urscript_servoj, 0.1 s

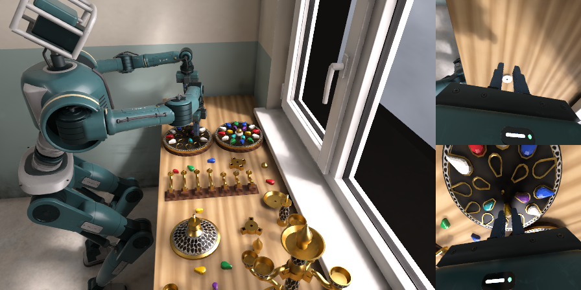R joints 87 1 -100 67 -89 79 -84, 495 47 748, 0 0 -100, 49 87 0, 14. L joints 68 46 -60 70 -109 97 88, 554 364 783, 1 -1 -100, 94 -35 1, 21. Torso joints 259. Base. Camera 158 -1090 1505, 30 76 -57, 93 -36 0
servoj([1.5135, 0.0200, -1.7514, 1.1758, -1.5503, 1.3816, -1.4731]) # right
rq_move(223) # right
servoj([1.1838, 0.8115, -1.0405, 1.2287, -1.9001, 1.6914, 1.5419]) # left
rq_move(206) # left
set_torso([0.259])
set_base([0.000, 0.000, 0.0000])

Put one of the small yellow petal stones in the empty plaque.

servoj([1.4975, 0.0189, -1.7588, 1.1544, -1.5587, 1.3690, -1.4911]) # right
rq_move(237) # right
set_base([0.000, 0.000, 0.0002])
